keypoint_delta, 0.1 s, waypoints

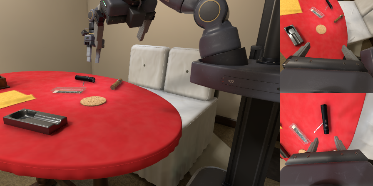R -249 149 998, -9 98 -19, 46 21 86, 55. L -49 18 493, -26 73 64, 85 -14 51, 110. Camera 267, 1 32 95, 100 -2 0

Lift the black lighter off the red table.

R500516497506502511492497487 L499500500503500499502500500
